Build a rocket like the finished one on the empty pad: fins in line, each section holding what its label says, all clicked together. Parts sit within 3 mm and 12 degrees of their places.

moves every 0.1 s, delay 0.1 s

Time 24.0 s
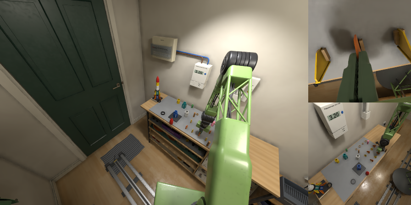C539 R610726397500600500573500432001e604549382

R498458503
R494460508
R485468524
R476475540
R469484550
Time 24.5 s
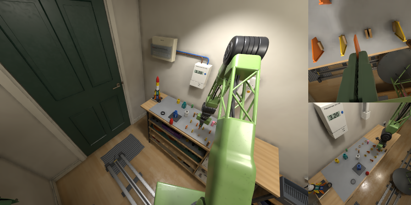C539 R605705405500600500573500432001e595532373

R467490554
R466493555
R466494556
R466494556
R466495556
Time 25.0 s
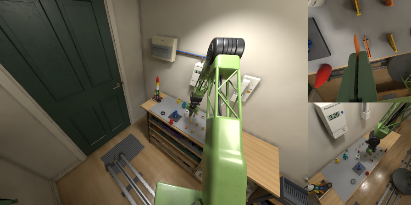C539 R588699434500600499573500432001e578534380

R466496556
R466497555501499500500
R469502551
R473507543
R483516528
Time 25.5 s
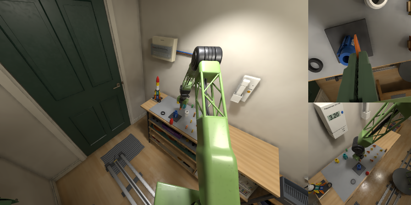C539 R570698463500600499574499432001e564544390

R491523514
R498524505
R500520501
R500511500
hold
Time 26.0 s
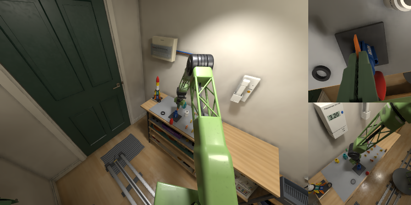C539 R567709469500600500574500432001e560555397

hold
hold
R501502500
R501504499
R500506499
R500506500
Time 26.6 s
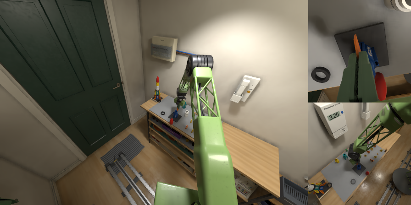C539 R567710469500600500574500432001e561556397

R500506500
R500505500
R500505500
R500505500
R500506500
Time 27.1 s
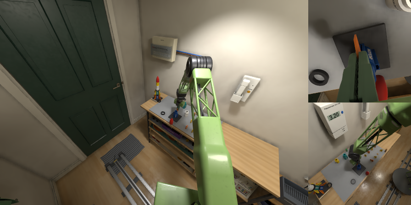C539 R567713469500600500574500432001e561558398

R500506500
R500506500
R500506500
R500506500
R500506500
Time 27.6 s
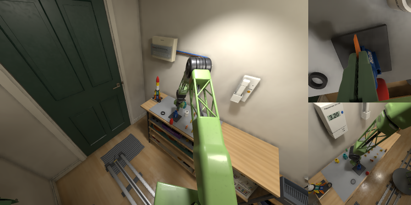C539 R567716469500600500574500432001e561560400

R500506500
R500506500
R500506500
R500505500
R500505500
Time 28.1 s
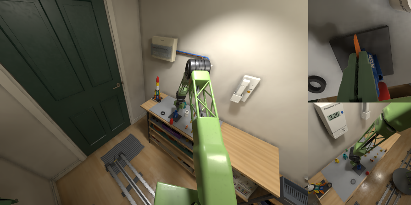C539 R567720469500600500574500432001e561563401

R500506500
R500506500
R500506500
R500506500
R500506500
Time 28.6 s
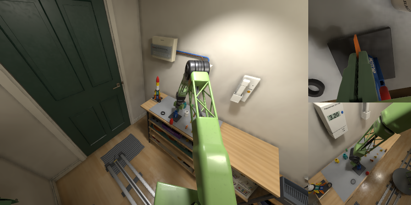C539 R567723469500600500574500432001e561565402

R500506500
R500506500
R500504500
hold
hold
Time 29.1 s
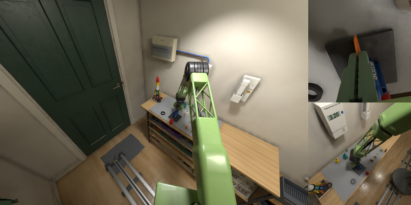C539 R567725469500600500574500432001e561567403

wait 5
R500500500500500500510
R500500500500500500508
hold
hold
hold
